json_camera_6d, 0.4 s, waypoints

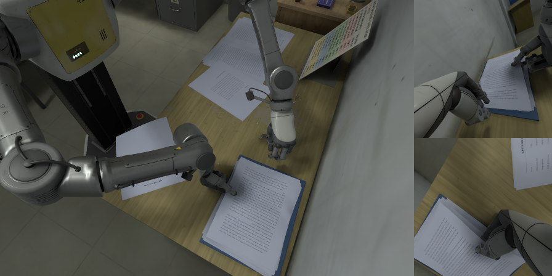R 74 169 739, 81 57 13, -36 33 87, 0, tips 17 41 135, 18 56 136, 7 49 68, -11 47 60. L 211 43 763, 1 58 82, -18 -80 57, 9, tips 16 -38 134, 25 -63 136, 6 -63 136, -11 -44 71. Base. Camera 761, 0 -53 -85
{"right": {"position": [0.074, 0.169, 0.739], "rotation": [-0.454, 0.756, -0.471, -0.363, 0.326, 0.873], "gripper": 0.000, "thumb": [0.017, 0.041, 0.135], "index": [0.018, 0.056, 0.136], "middle": [0.007, 0.049, 0.068], "ring": [-0.011, 0.047, 0.060]}, "left": {"position": [0.211, 0.043, 0.763], "rotation": [-0.984, 0.147, -0.097, -0.176, -0.803, 0.569], "gripper": 0.009, "thumb": [0.016, -0.038, 0.134], "index": [0.025, -0.063, 0.136], "middle": [0.006, -0.063, 0.136], "ring": [-0.011, -0.044, 0.071]}, "base": [0.000, 0.000, 0.000]}

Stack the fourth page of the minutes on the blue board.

{"right": {"position": [0.074, 0.171, 0.739], "rotation": [-0.454, 0.757, -0.470, -0.362, 0.325, 0.874], "gripper": 0.000, "thumb": [0.019, 0.059, 0.129], "index": [0.021, 0.039, 0.129], "middle": [0.007, 0.048, 0.068], "ring": [-0.011, 0.047, 0.060]}, "left": {"position": [0.211, 0.044, 0.763], "rotation": [-0.984, 0.147, -0.097, -0.176, -0.803, 0.569], "gripper": 0.009, "thumb": [0.017, -0.038, 0.134], "index": [0.025, -0.063, 0.136], "middle": [0.006, -0.063, 0.136], "ring": [-0.011, -0.044, 0.071]}, "base": [0.000, 0.000, 0.000]}
